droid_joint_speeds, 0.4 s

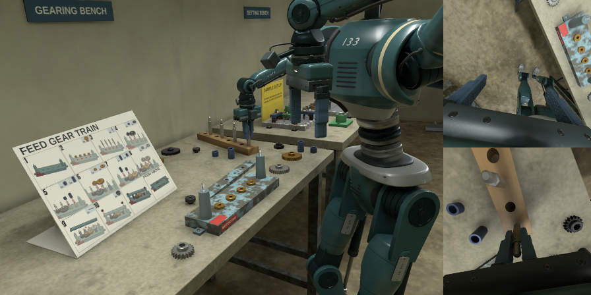R joints 93 107 -116 118 -102 70 -99, 254 -484 76, 0 0 -100, -92 -39 0, 14. L joints -14 129 26 129 -55 73 -132, 324 261 307, 0 0 -100, 0 -100 0, 110. Torso joints 487. Base. Camera 618 923 492, -17 -94 -30, -98 19 -6

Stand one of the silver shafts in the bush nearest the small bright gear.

[0.03, 0.10, 0.28, 0.10, 0.12, 0.29, -0.04, 1.00, 0.00, 0.00, 0.00, 0.00, 0.00, 0.00, 0.00, 0.00, 0.000, 0.000, 0.000, 0.000]
